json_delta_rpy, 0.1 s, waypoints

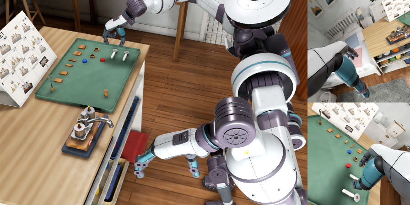R 748 -312 954, 0 0 -100, 99 -10 0, 36, tips 21 19 153, 21 97 154, 8 54 93. L 451 679 1228, 1 0 -100, -100 0 -1, 119, tips 21 14 152, 30 -130 154, 6 -130 154. Camera 505 1171 1927, 0 -73 -68, -100 -6 6

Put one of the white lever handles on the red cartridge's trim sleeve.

{"right": {"position": {"x": -4.2, "y": -76.5, "z": -25.2}, "rotation": {"roll": 0.0, "pitch": -0.2, "yaw": -0.4}, "grip": 0.31, "thumb": {"thumb_x": 0.0, "thumb_y": -0.6, "thumb_z": 0.0}, "index": {"index_x": 0.5, "index_y": 0.1, "index_z": 0.9}, "middle": {"middle_x": -0.1, "middle_y": 0.3, "middle_z": -0.1}}, "left": {"position": {"x": 0.3, "y": 0.1, "z": 0.0}, "rotation": {"roll": 0.2, "pitch": 0.2, "yaw": 0.0}}}
